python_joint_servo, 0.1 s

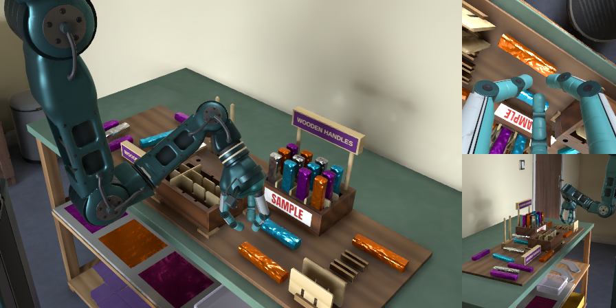R joints -22 -1 117 -47 -98 -112, 408 25 123, 14 -8 -99, -50 86 -14, 22, tips 0 -19 152, 17 10 153, -17 10 152. Torso joints 766. Base. Camera 141 -757 834, 23 81 -55, 97 -26 2
arm.servo_j([-0.378, -0.015, 2.037, -0.821, -1.710, -1.952])
arm.gripper.move(0.022)
arm.move_thumb(0.000, -0.019, 0.152)
arm.move_index(0.017, 0.010, 0.153)
arm.move_middle(-0.017, 0.010, 0.152)
torso.move(0.766)
base.move(0.000, 0.000, 0.000)

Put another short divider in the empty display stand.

arm.servo_j([-0.202, 0.082, 1.924, -0.845, -1.737, -1.896])
arm.move_thumb(0.000, -0.018, 0.152)
arm.move_index(0.018, 0.010, 0.152)
arm.move_middle(-0.017, 0.010, 0.153)
